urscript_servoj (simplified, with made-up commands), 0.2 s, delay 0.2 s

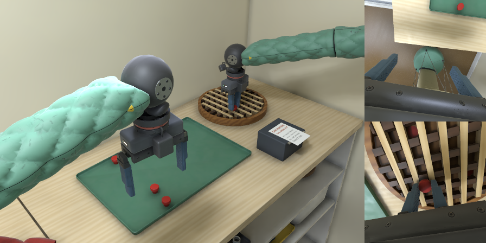R joints 107 46 -121 78 -74 74 20, 915 -421 52, 0 0 -100, 12 -99 0, 25. L joints 113 55 -86 134 -65 97 -99, 507 181 297, 0 0 -100, 0 -100 0, 110. Torso joints 608. Camera 32 442 769, 69 -48 -54, -59 -81 -4
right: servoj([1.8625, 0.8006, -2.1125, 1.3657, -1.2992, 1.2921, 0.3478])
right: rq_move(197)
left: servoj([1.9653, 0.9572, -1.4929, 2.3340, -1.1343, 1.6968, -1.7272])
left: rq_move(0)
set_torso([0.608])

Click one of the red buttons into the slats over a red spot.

right: servoj([1.8609, 0.7961, -2.1241, 1.3628, -1.2950, 1.2801, 0.3459])
right: rq_move(255)
left: servoj([1.9639, 0.9576, -1.4939, 2.3349, -1.1362, 1.6957, -1.7272])
set_torso([0.609])
